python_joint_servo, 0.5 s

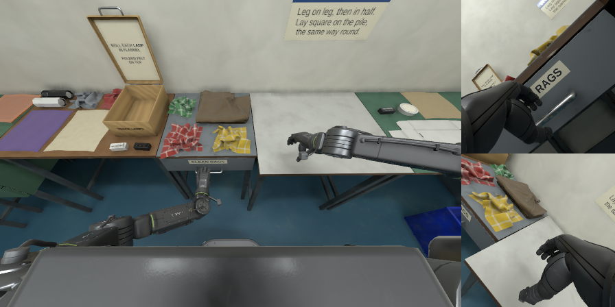R joints 96 71 -121 126 37 -46 68, 462 -247 921, 3 1 -100, 98 21 3, 64, tips 12 1 105, 17 77 105, 3 77 105, -11 78 102, -23 76 91. L joints 19 26 -79 74 -68 -61 124, 477 114 686, 67 0 -74, -74 0 -67, 39, tips 12 -14 104, 18 -65 105, 3 -65 105, -10 -66 102, -23 -67 92. Torso joints 749. Base. Head 0 56. Camera 124 -1 1407, 56 0 -83, 0 -100 0
right.servo_j([1.671, 1.238, -2.108, 2.208, 0.651, -0.807, 1.179])
right.gripper.move(0.064)
right.move_thumb(0.012, 0.001, 0.105)
right.move_index(0.017, 0.077, 0.105)
right.move_middle(0.003, 0.077, 0.105)
right.move_ring(-0.011, 0.078, 0.102)
right.move_little(-0.023, 0.076, 0.091)
left.servo_j([0.328, 0.454, -1.381, 1.294, -1.192, -1.072, 2.156])
left.gripper.move(0.039)
left.move_thumb(0.012, -0.014, 0.104)
left.move_index(0.018, -0.065, 0.105)
left.move_middle(0.003, -0.065, 0.105)
left.move_ring(-0.010, -0.066, 0.102)
left.move_little(-0.023, -0.067, 0.092)
torso.move(0.749)
base.move(0.000, 0.000, 0.000)
head.move(-0.003, 0.978)

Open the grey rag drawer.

right.servo_j([1.672, 1.239, -2.108, 2.209, 0.651, -0.808, 1.179])
right.move_thumb(0.013, 0.001, 0.104)
right.move_index(0.017, 0.078, 0.105)
right.move_middle(0.003, 0.078, 0.105)
right.move_ring(-0.011, 0.077, 0.102)
right.move_little(-0.023, 0.079, 0.090)
left.servo_j([0.362, 0.385, -1.394, 1.129, -1.220, -1.031, 2.249])
left.move_index(0.017, -0.065, 0.105)
left.move_ring(-0.010, -0.065, 0.102)
head.move(-0.005, 0.978)
